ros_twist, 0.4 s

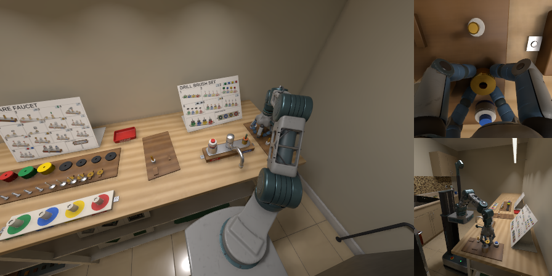R 551 -370 27, 0 0 -100, 72 70 0, 38, tips 0 -28 157, 29 0 158, 0 28 158, -28 0 157. Base. Head -16 47. Camera 16 141 682, 65 -19 -73, -28 -96 0

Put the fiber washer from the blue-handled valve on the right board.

twist: {linear: {x: 0.000, y: -0.001, z: 0.041}, angular: {x: -0.02, y: 0.01, z: 0.02}}
gripper: {position: 0.050}
thumb: {thumb_x: 0.000, thumb_y: -0.012, thumb_z: 0.001}
index: {index_x: 0.010, index_y: 0.000, index_z: 0.001}
middle: {middle_x: 0.000, middle_y: 0.013, middle_z: 0.001}
ring: {ring_x: -0.012, ring_y: 0.000, ring_z: 0.001}
cmd_vel: {linear: {x: 0.000, y: 0.000}, angular: {z: 0.000}}
head: {pan: 0.00, tilt: 0.00}
